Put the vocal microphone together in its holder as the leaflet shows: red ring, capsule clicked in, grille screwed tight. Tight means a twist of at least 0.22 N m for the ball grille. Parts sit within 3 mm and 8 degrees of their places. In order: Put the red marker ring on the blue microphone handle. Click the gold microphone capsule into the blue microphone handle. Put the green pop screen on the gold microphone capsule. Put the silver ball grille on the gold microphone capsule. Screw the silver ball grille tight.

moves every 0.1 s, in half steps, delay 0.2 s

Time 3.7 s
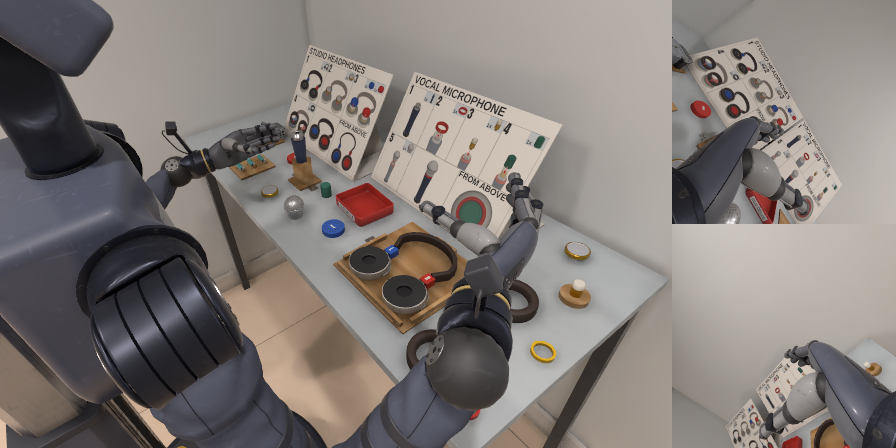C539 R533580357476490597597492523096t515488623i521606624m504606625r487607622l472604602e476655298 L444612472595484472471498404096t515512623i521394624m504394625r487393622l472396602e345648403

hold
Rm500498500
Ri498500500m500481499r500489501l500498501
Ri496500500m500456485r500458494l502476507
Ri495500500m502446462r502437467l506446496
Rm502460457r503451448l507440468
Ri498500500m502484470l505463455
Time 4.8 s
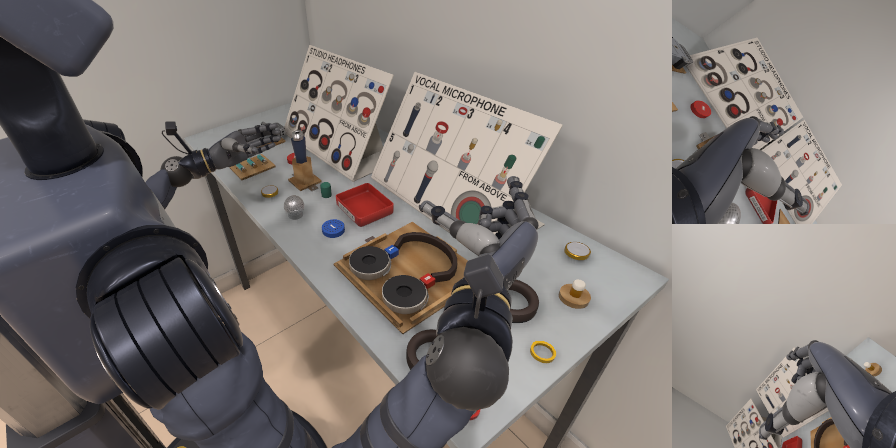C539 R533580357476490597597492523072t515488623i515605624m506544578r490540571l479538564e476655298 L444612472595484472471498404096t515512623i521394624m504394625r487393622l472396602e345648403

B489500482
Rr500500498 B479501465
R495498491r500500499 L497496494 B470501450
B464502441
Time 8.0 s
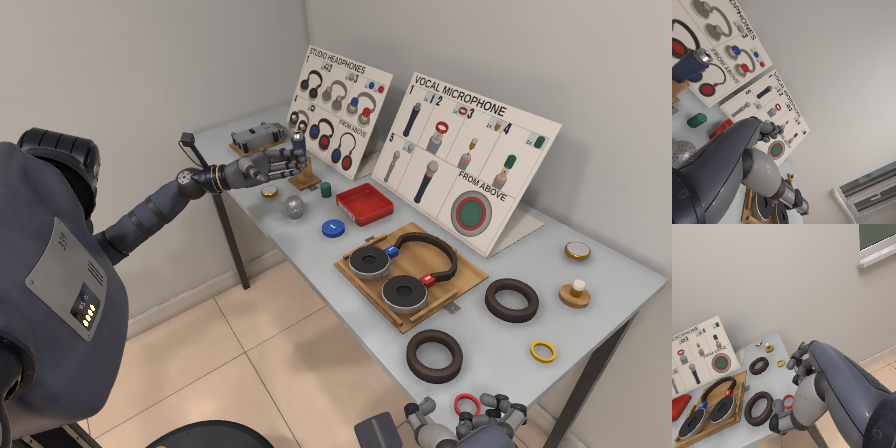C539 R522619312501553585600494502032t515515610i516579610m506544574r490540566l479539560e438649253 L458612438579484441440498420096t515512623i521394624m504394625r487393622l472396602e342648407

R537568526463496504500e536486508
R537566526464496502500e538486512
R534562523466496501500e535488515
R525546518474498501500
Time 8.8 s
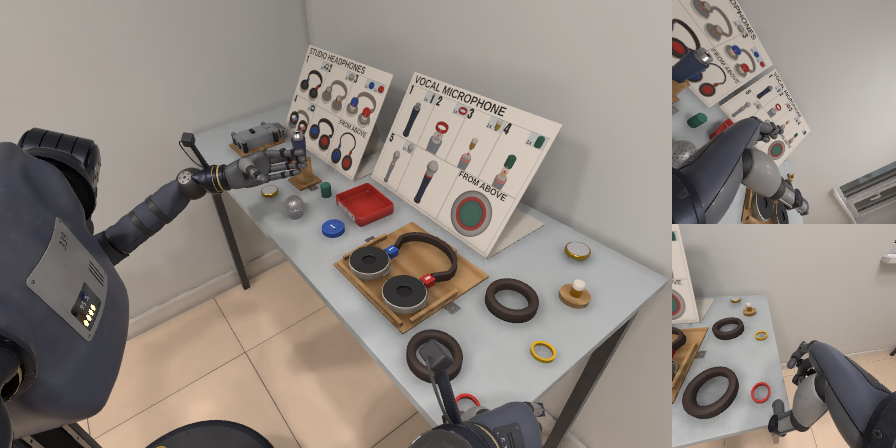C539 R535645320495584554600500509033t516514609i516580610m506544575r491540566l479539560e452643256 L458612439579484441440498420096t515512623i521394624m504394625r487393622l472396602e342648407

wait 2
R496520514
R496540528
R494550535
R494550532e483518526
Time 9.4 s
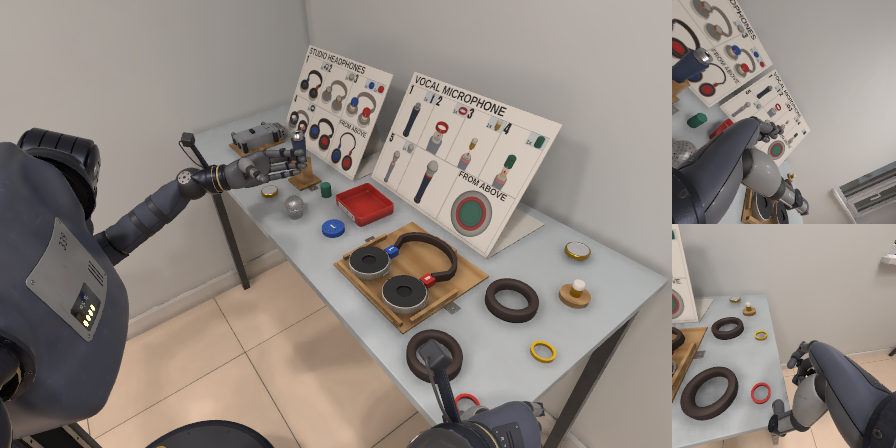C539 R535647321495584554600500509033t516514609i516580610m506544575r491540566l479539560e451644257 L458612438579484441440498420096t515512623i521394624m504394625r487393622l472396602e342648407

R494546529
R496540528500500500500
R497532521
R499522514
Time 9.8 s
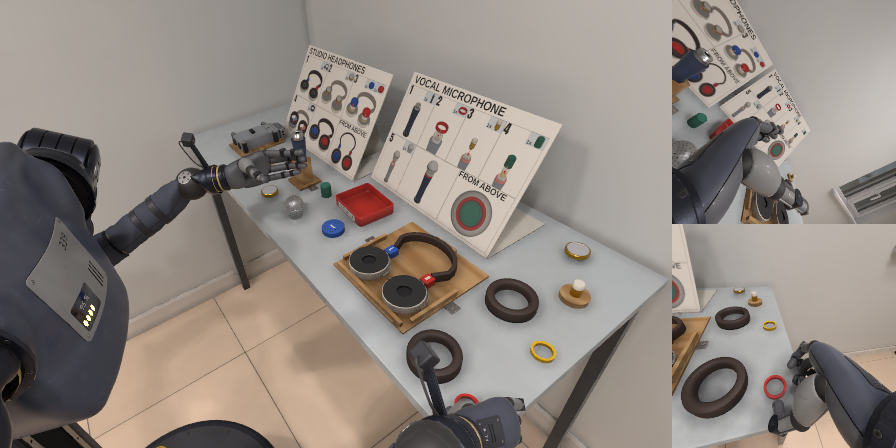C539 R534658328495584554600500509033t516514609i516580610m506544575r491540566l479539560e447648261 L458612439579484441440498420096t515512623i521394624m504394625r487393622l472396602e342648407

R500510506
hold
hold
hold
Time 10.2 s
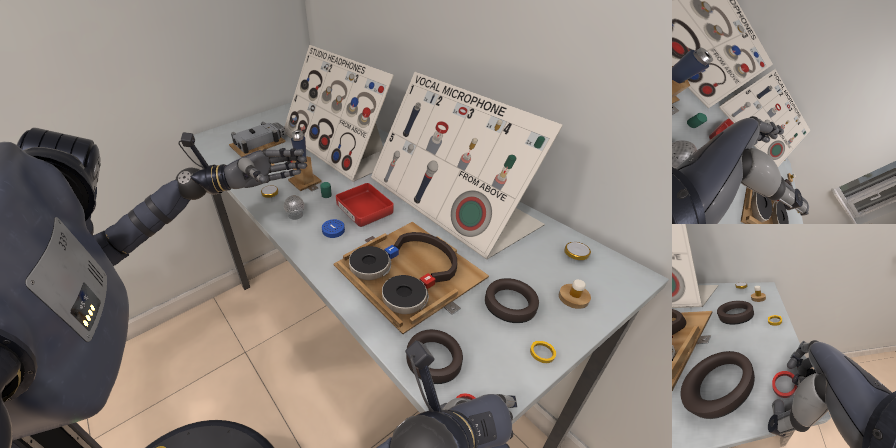C539 R534662331495584554600500509033t516514609i516580610m506544575r491540566l479539560e446649263 L458612439579484441440498420096t515512623i521394624m504394625r487393622l472396602e342648407

hold
Rt500505498i500495498
Ri501495498
hold
Rt501505500i501495500
Ri500495500
Rt500503500i500495500
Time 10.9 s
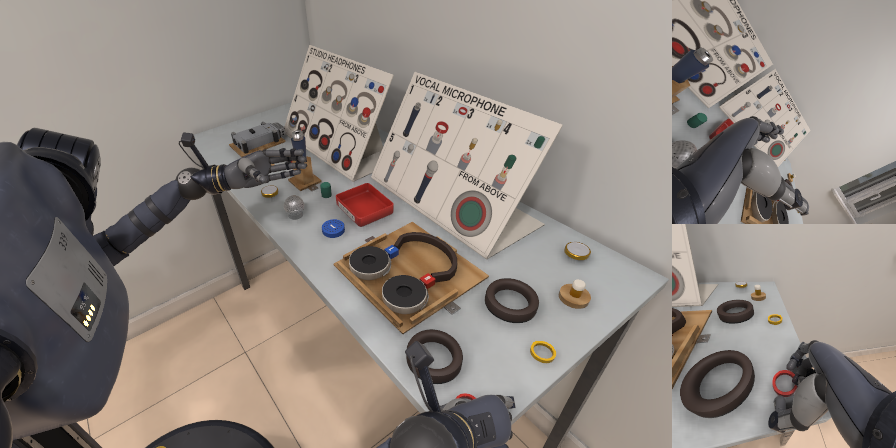C539 R534663332495584554600500509026t516519607i516575608m506544575r491540566l479539560e446649263 L458612439579484441440498420096t515512623i521394624m504394625r487393622l472396602e342648407

Rt499498499i500499499
Rt499501499i500497499m500500498r499500498l500500498
R500494500t500502499m500500497r500500497l500500497
R500486500t501504499m500500497r500500497
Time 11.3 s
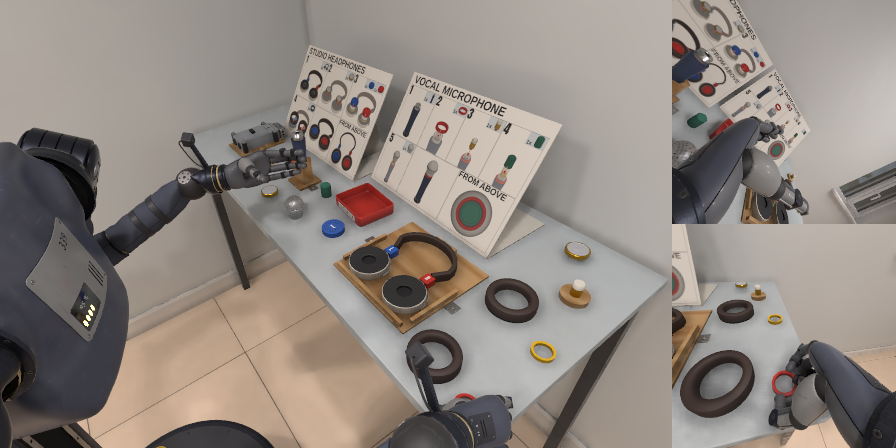C539 R534663332495584554600500509023t516520607i517572608m506544575r491540566l479539560e446649263 L458612439579484441440498420096t515512623i521394624m504394625r487393622l472396602e342648407

R501472501t501504499i501496499m500500497r500500497l501500497
R501460501i501495499m500500497r500500497e514494506
R499444514m500500497r500500497l501501498e523490517
R499428538500496500500t500504499m500500497r500500497l500500498e540484529
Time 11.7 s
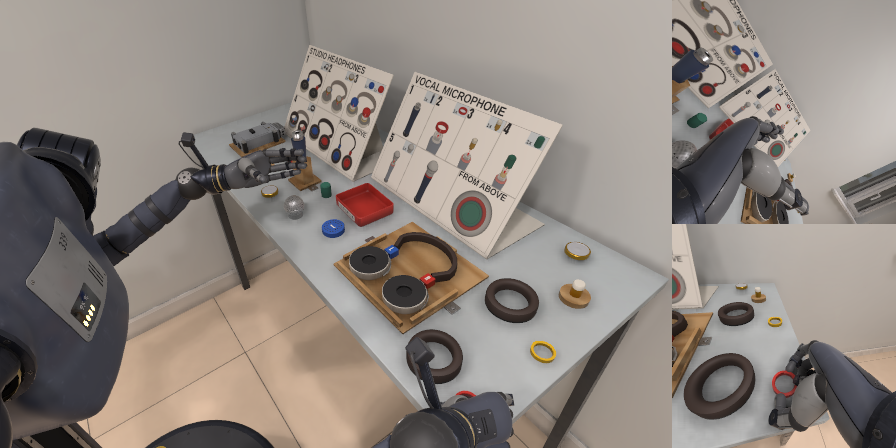C539 R534660332495584554600500509022t517521606i517571608m506544571r490540563l479539557e448648263 L458612439579484441440498420096t515512623i521394624m504394625r487393622l472396602e342648407

R501418561500494500500m500500497r500501498l500501498e552476542
R500418572500494500500e555472553
R500424581500492500500t500502499i500497499m500500498l500501499e555468558
R500432586500492500500m501500500r499501500e558460550
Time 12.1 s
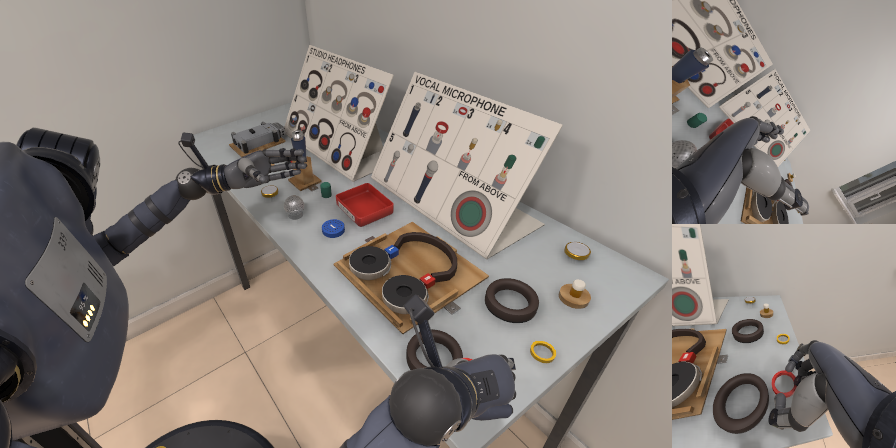C539 R534645339494584554599500511021t517521607i517571608m506544567r491540559l479540554e455645269 L458612438579484441440498420096t515512623i521394624m504394625r487393622l472396602e342648407

R501440591500492500500m500500501l500500501e560450540
R501446594500492500500m500500502r500501501e561442532
R500456586501492501500r500500501e554440524
R501470567501494501500e540450518
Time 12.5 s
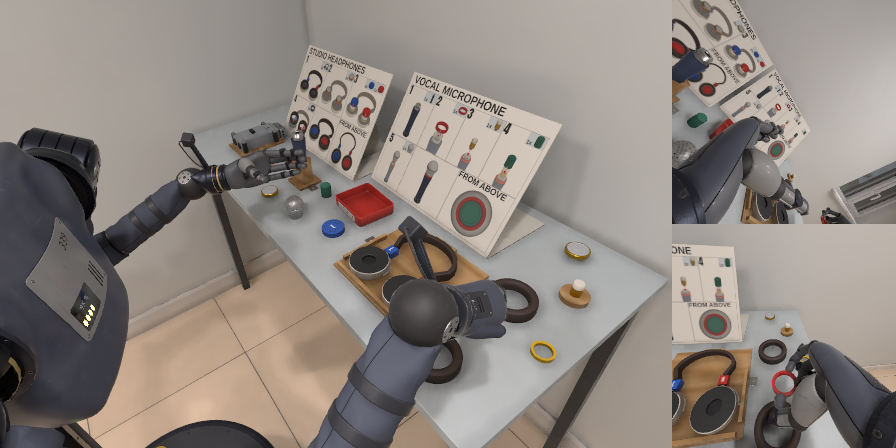C539 R534630358491584553599500517021t517522607i517571608m507544566r490541559l479541553e468636280 L458612439579484441440498420096t515512623i521394624m504394625r487393622l472396602e342648407

R499484541500496500500e523468511
R499494517
hold
hold
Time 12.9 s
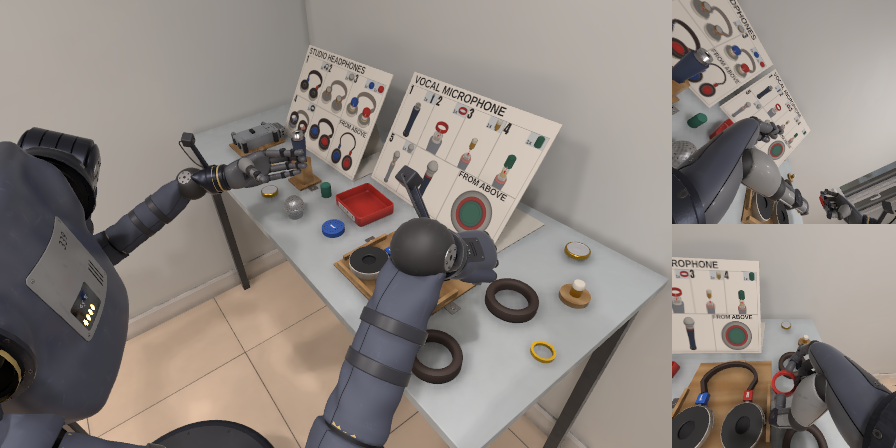C539 R533623373488584552598501522021t517522607i517571608m506544568r490541560l479541554e477625285 L458612439579484441440498420096t515512623i521394624m504394625r487393622l472396602e342648407

Rl500500501 B500500501
B501500507
B504500518
B506500530
R501500504 L500502503 B508500542
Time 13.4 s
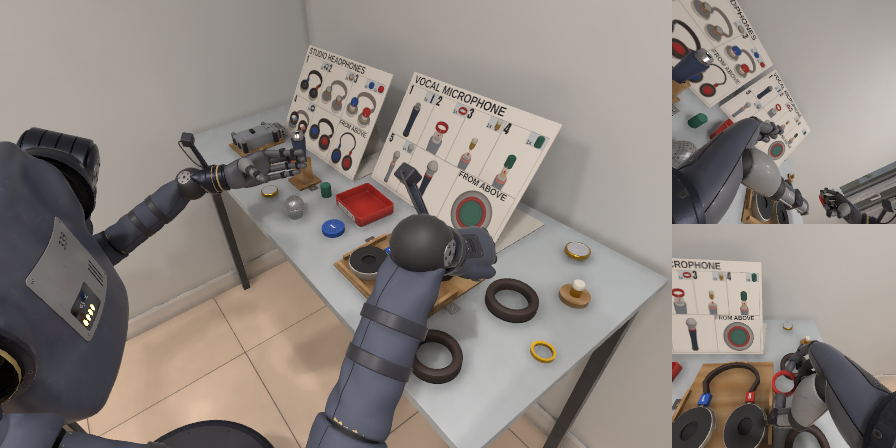C539 R533622374488584553597500523021t517522607i517571608m506544568r490541560l478541555e478625286 L457612439580484442441498420096t515512623i521394624m504394625r487393622l472396602e341648407

B511501553
L497500503 B513501562
R500502503500498500500 B514501568
B514501572
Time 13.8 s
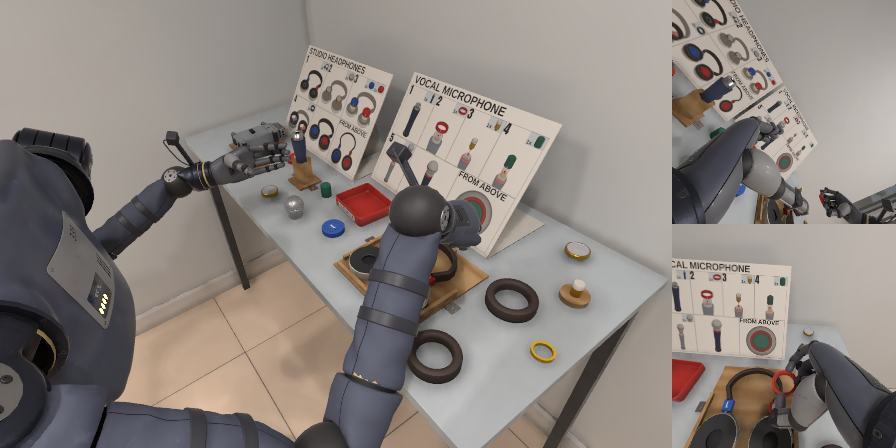C539 R529622398480584550593500536021t517522607i517571608m506544568r490541560l478541555e489625305 L445612451587484454453498412096t515512623i521394624m504394625r487393622l472396602e334648401

B515501576
R497498500 B516501577
B516501575
L500500500 B514501571
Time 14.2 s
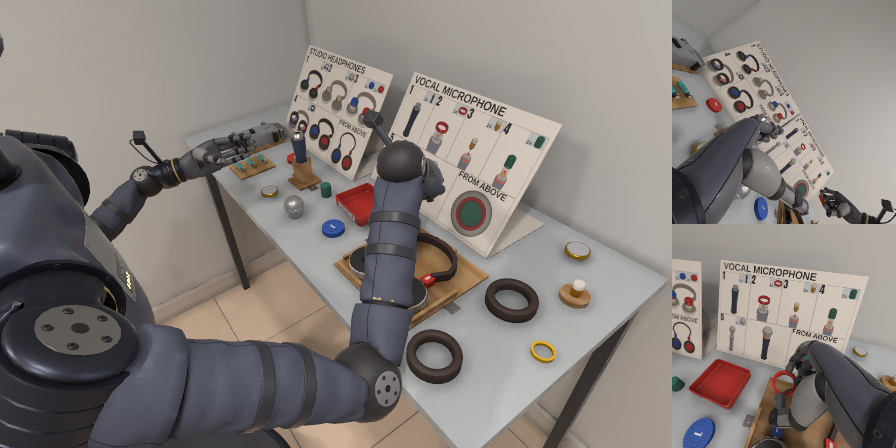C539 R519622428470584545584500554021t517522607i517571608m506544568r490541560l478541555e496625325 L426612463594484471471498404096t515512623i521394624m504394625r487393622l472396602e327648394

B513501565
B512501558
B510501548
R503500497 L503500500 B507501537
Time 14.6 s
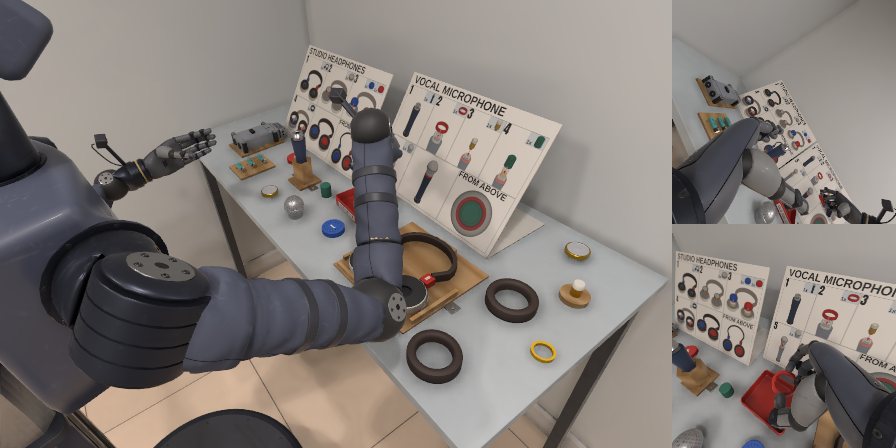C539 R500622459461584538570500571021t517522607i517571608m506544568r490541560l478541555e501625353 L402612473598484493492498400096t515512623i521394624m504394625r487393622l472396602e321647384

R503500497 B505500524
B503500512
R503500497 L503498497
R503500497500502500500
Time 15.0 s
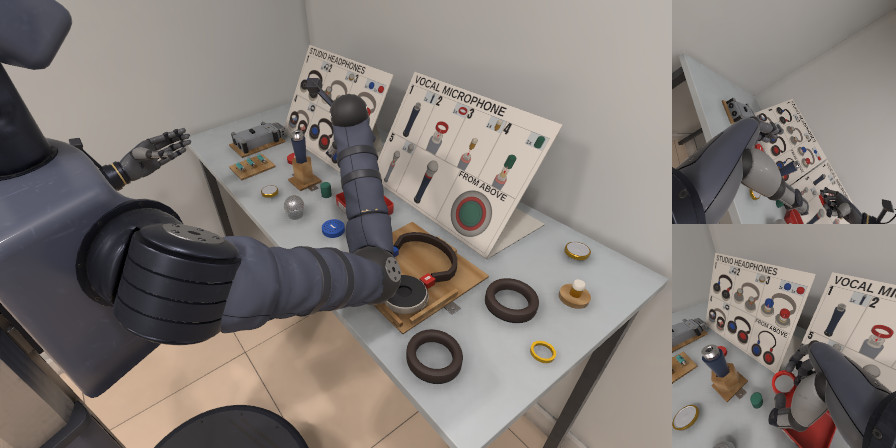C539 R488622473457584533561500579021t517522607i517571608m506544568r490541560l478541555e501625369 L388612476599484504504498400096t515512623i521394624m504394625r487393622l472396602e318648378

hold
hold
hold
R485494519500498500500e508480512
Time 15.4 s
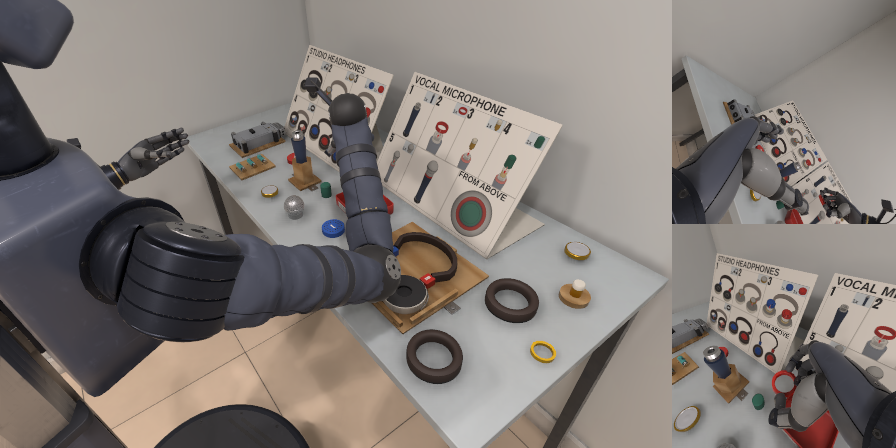C539 R488622474457584533561500579021t517522607i517571608m506544568r490541560l478541555e501625369 L388612476599484505505498400096t515512623i521394624m504394625r487393622l472396602e318648378

R467486538500494500500e516456526
R453480553500492500500e513440539
R446478562500492500500e507430547
R444476566501492499500e500424551
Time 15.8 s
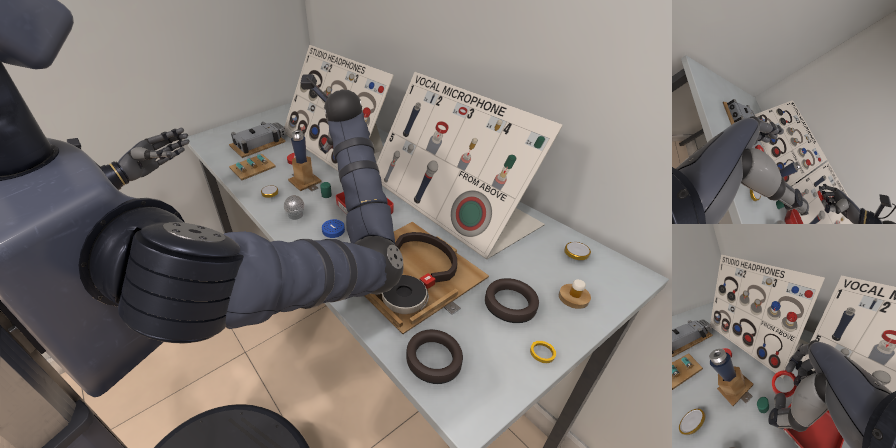C539 R483621479456584532559500581021t517522607i517571608m506544568r490541560l478541555e503617375 L388612476599484505505498400096t515512623i521394624m504394625r487393622l472396602e318648378

R449478562503494500500t499502499i501496498l501500499e486436550
R459482547501494501500t499503499i501495498m500500499r500500499e476458543
R470486532m500500498r500501498l500500498
R485492516
